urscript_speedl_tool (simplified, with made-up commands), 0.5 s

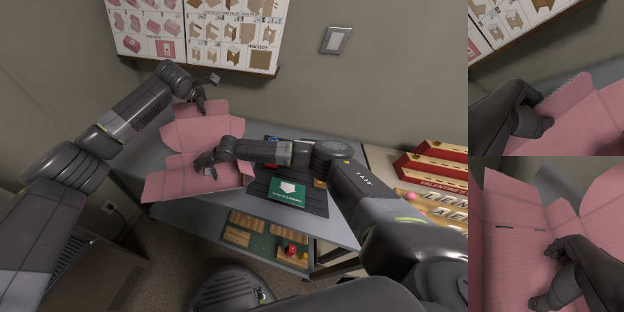R -118 564 418, -1 100 1, -88 -1 47, 78, tips 14 0 124, 21 91 126, 5 95 125, -12 95 121, -28 96 106. L -117 336 557, 13 98 15, 3 15 -99, 0, tips 15 -41 124, 21 -53 125, 4 -52 125, -12 -49 122, -27 -49 108. Base. Head -12 44. Camera 1381, 1 73 68, 100 -1 0

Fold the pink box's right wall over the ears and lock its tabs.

right: speedl(in_tool([-0.008, 0.012, -0.022, 0.00, -0.01, -0.07]), a=5)
right: rq_move(56)
right: set_thumb([-0.002, 0.003, -0.001])
right: set_index([0.000, 0.001, 0.000])
right: set_middle([-0.002, 0.000, 0.000])
right: set_ring([0.000, 0.000, 0.000])
right: set_little([0.000, 0.000, 0.000])
left: speedl(in_tool([-0.010, 0.016, -0.013, 0.04, -0.01, -0.06]), a=5)
left: rq_move(255)
left: set_thumb([0.000, 0.000, 0.000])
left: set_index([-0.001, 0.003, -0.002])
left: set_middle([0.000, 0.000, 0.000])
left: set_ring([0.000, -0.002, 0.000])
left: set_little([0.000, 0.000, 0.000])
set_base([0.000, 0.000, 0.000])
set_head([0.00, 0.00])
